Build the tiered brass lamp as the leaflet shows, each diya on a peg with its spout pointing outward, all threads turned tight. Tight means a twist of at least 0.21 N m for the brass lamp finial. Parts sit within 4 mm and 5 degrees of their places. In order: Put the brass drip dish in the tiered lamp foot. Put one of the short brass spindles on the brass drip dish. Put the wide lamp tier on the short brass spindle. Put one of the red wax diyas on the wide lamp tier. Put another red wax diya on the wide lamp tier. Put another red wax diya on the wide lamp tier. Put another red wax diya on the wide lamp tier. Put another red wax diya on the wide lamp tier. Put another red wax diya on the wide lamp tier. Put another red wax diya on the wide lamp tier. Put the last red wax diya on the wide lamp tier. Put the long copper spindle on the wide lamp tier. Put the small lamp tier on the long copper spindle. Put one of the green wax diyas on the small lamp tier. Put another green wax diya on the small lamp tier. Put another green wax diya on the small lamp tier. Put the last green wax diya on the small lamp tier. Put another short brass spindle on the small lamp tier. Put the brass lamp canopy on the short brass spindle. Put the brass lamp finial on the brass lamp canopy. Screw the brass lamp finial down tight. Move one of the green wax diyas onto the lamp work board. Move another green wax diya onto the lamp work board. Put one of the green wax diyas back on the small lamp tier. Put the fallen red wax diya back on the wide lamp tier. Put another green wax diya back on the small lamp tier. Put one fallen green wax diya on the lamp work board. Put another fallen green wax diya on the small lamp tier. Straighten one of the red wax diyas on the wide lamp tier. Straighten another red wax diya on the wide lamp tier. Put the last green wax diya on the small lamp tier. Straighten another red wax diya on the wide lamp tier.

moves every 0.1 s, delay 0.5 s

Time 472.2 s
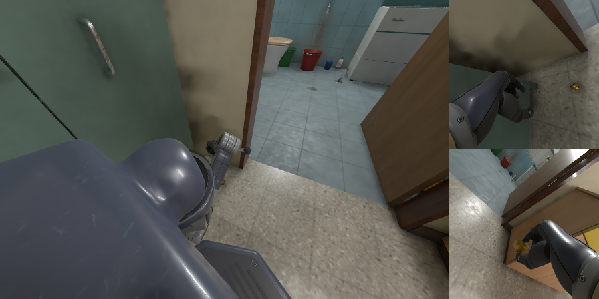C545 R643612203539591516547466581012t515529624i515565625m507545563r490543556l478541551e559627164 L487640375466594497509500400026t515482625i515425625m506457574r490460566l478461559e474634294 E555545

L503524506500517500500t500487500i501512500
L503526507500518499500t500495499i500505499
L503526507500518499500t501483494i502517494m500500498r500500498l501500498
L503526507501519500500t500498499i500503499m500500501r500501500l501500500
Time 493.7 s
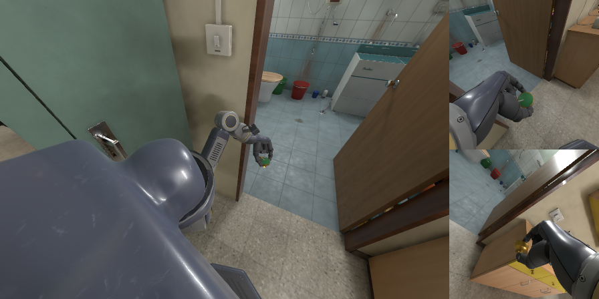C545 R643611202539591516547466581011t515529625i515566625m507545563r490543556l478541551e560627163 L542615349529587459418500443021t515479624i515429626m506455562r490457556l478458551e470626314 E555545

R499480499e500480500 L499480500e500479501
R499481500e500480501 L499480500e500480500
R499483500e498481502 L499483499e501481498
R499487500e497484503 L499487499e500484496
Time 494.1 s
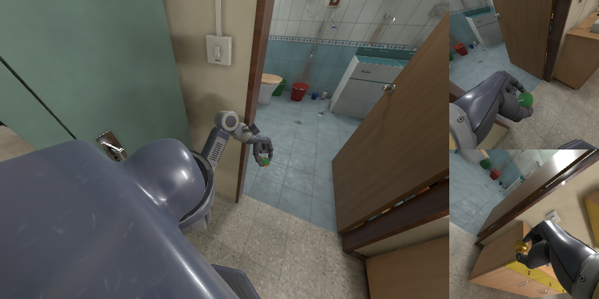C545 R643611202539591516547466581011t515529625i515566625m507545563r490543556l478541551e560627163 L542615349529587459418500443021t515479624i515429626m506455562r490457556l478458551e470626314 E555545

R499491499e498490502 L499491499e500489498
hold
hold
hold
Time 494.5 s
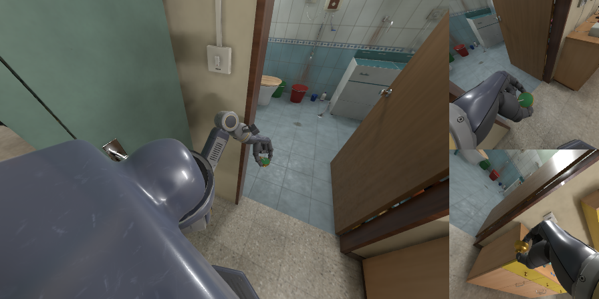C545 R643611202539591516547466581011t515529625i515566625m507545563r490543556l478541551e560626163 L542616349529587459418500443021t515479624i515429626m506455562r490457556l478458551e470625314 E555545

B499498497
B496493488
B493486477
B489480467
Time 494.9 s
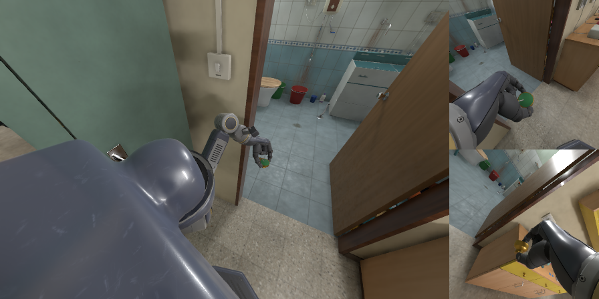C545 R643613202539591516547466581011t515529625i515566625m507545563r490543556l478541551e559627164 L542617349529587459418500443021t515479624i515429626m506455562r490457556l478458551e470627313 E555545

B485475458
B482470448
B480465440
B477461434
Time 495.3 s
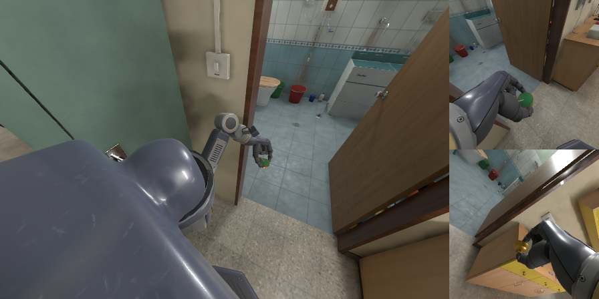C545 R643612202539591515547466581011t515529625i515566625m507545563r490543556l478541551e559627163 L542617349529586459418500443021t515479624i515429626m506455562r490457556l478458551e470627312 E555545

B475459429
B473457425
B472455422
B471454420
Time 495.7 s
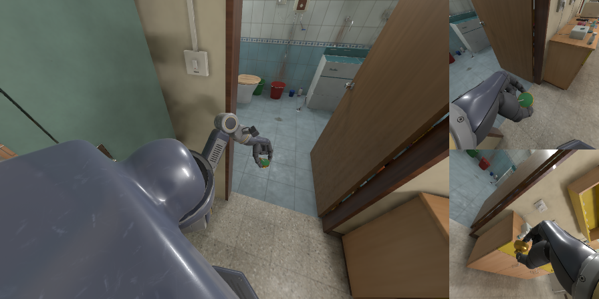C545 R642612202539591515547466581011t515529625i515566625m507545563r490543556l478541551e558627160 L542617349529586459418500443021t515479624i515429626m506455562r490457556l478458551e473627310 E555545

R499499499 B472455421
B473456423
B474457427
B475460431
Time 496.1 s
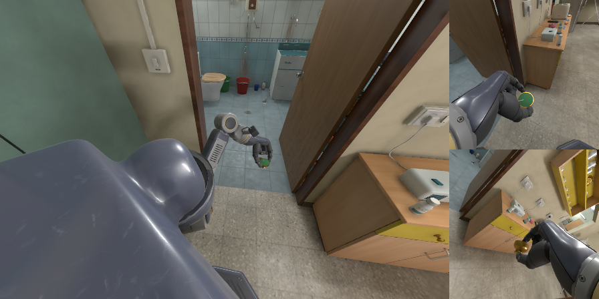C545 R642612202539591516547466581011t515529625i515566625m507545563r490543556l478541551e558627164 L542617349529586459418500443021t515479624i515429626m506455562r490457556l478458551e470627312 E555545

B478464437
B481468444
B484472453
B487478462
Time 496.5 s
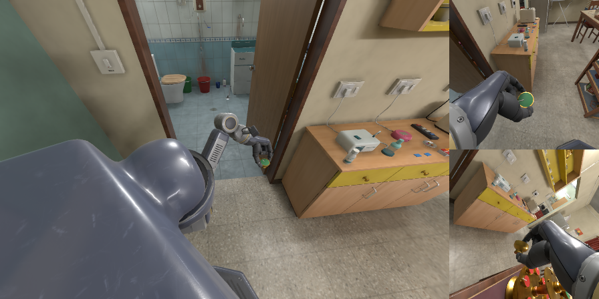C545 R642612202539591516547466581011t515529625i515566625m507545563r490543556l478541551e559627164 L542617349529587459418500443021t515479624i515429626m506455562r490457556l478458551e470627313 E555545

B491484472
B495490483
B498495493
B503495497
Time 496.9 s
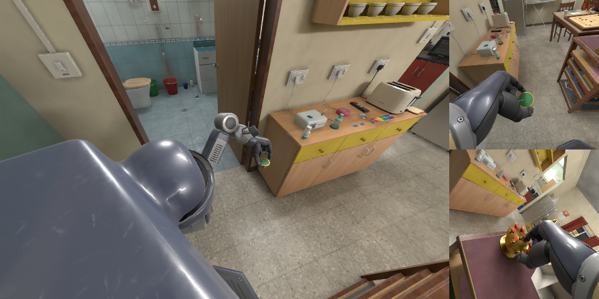C545 R643612203539591516547466581011t515529625i515566625m507545563r490543556l478541551e559627165 L542617349529587459418500443021t515479624i515429626m506455562r490457556l478458551e470627314 E555545

B509488496
B516478493
B522469489
B528462486
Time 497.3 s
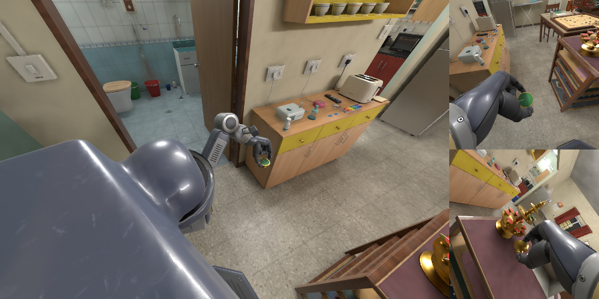C545 R643612203539591516547466581011t515529625i515566625m507545563r490543556l478541551e559627165 L542617349529587459418500443021t515479624i515429626m506455562r490457556l478458551e470627314 E555545

B532456484
B535451483
B537448482
B538447481
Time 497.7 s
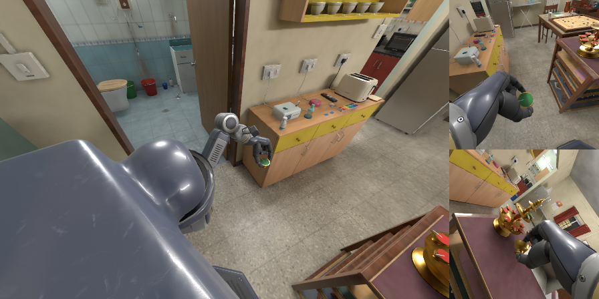C545 R644611202539591515547466581011t515529625i515566625m507545563r490543556l478541551e561627163 L543617349529586459418501443021t515479624i515429626m506455562r490457556l478458551e472627312 E555545

B538447480
B537448481
B535451483
B531457485
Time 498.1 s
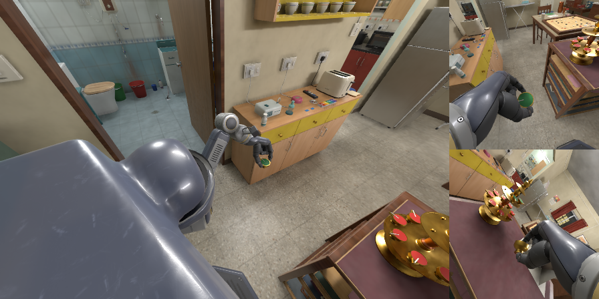C545 R643612202539591515547466581011t515529625i515566625m507545563r490543556l478541551e559627164 L542617349529586459418500443021t515479624i515429626m506455562r490457556l478458551e470627313 E555545

B526463486
B521470489
B516478492
B510487495
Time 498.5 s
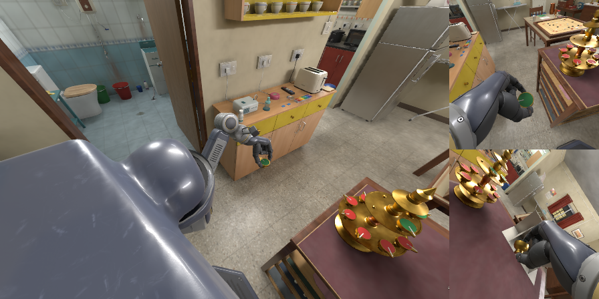C545 R643612202539591516547466581011t515529625i515566625m507545563r490543556l478541551e559627164 L542617349529587459418500443021t515479624i515429626m506455562r490457556l478458551e470627313 E555545

hold
hold
hold
hold
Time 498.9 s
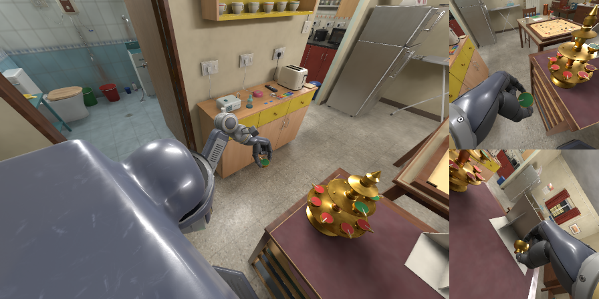C545 R642613202539591516547466581011t515529625i515566625m507545563r490543556l478541551e558627164 L541617349529587459418500443021t515479624i515429626m506455562r490457556l478458551e469627313 E555545

hold
hold
L500499499 E489500
E465502
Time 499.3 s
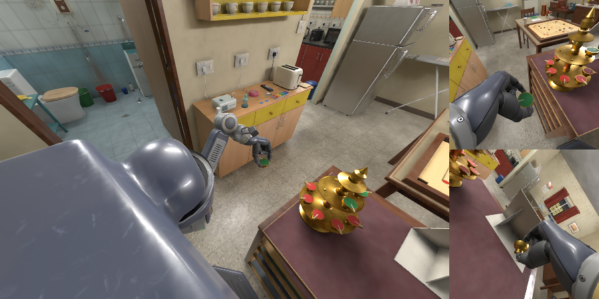C545 R642612202539591516547466581011t515529625i515566625m507545563r490543556l478541551e559627164 L542617349529586459418500443021t515479624i515429626m506455562r490457556l478458551e470627313 E555545

E433503
E400505
E375506
E359507
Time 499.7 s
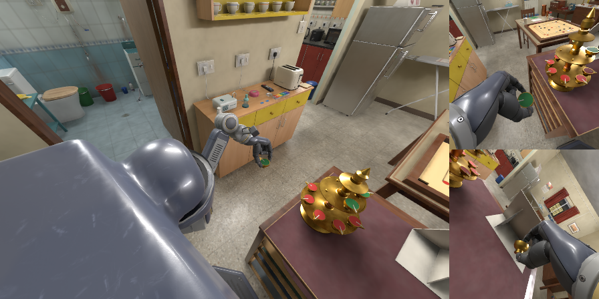C545 R643612202539591516547466581011t515529625i515566625m507545563r490543556l478541551e559627164 L542617349529587459418500443021t515479624i515429626m506455562r490457556l478458551e470627313 E555545

Lt502486497 E357507
E368506
E391505
E424503
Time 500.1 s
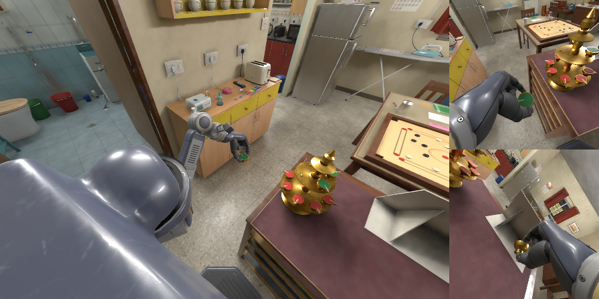C546 R645612236534591524527466590011t515529625i515566625m507545563r490543556l478541551e573627179 L513617355538586467433500426021t515479624i515429626m506455562r490457556l478458551e452627304 E542546

hold
hold
hold
hold
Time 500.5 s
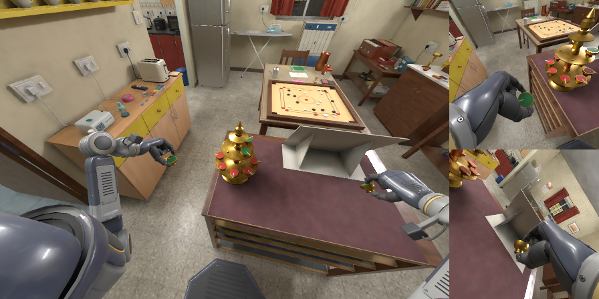C547 R615611318514591539471466590011t515529625i515566625m507545563r490543556l478541551e588626230 L439616341550587494487500401021t515479624i515429626m506455562r490457556l478458551e418626263 E507547

hold
hold
hold
L505498507500503500500
